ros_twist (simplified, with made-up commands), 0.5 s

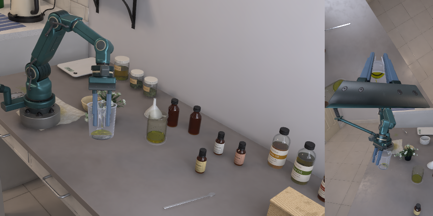R 381 8 931, 38 -27 -88, -60 -80 -1, 26. Camera 1260 -626 1562, -62 63 -46, 67 73 9

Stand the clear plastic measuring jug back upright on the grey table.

twist: {linear: {x: -0.079, y: -0.158, z: -0.108}, angular: {x: 0.21, y: 0.23, z: -0.42}}
gripper: {position: 0.000}
